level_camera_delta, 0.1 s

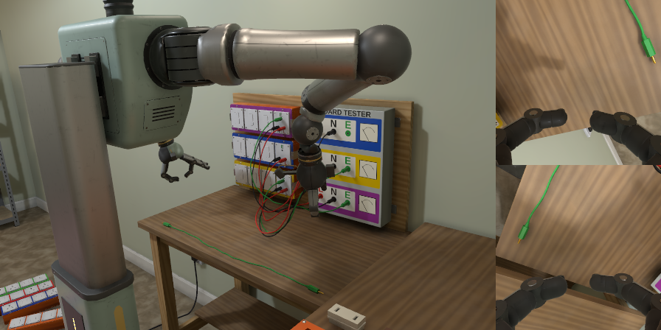R 155 438 1035, 10 98 15, 17 -17 97, 21, tips 0 -20 129, 23 102 129, 0 18 131, -23 102 130. L -275 472 1488, 28 96 8, -93 29 -23, 21, tips 0 20 129, 23 -103 129, 0 -18 131, -23 -103 129. Base. Camera 626, -2 28 96, 100 6 0

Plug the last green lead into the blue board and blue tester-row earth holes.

R489539471498518504501t500500500i500500500m500500500r500499500 L469524478497483506501t500500500i500501501m500500500r500501500
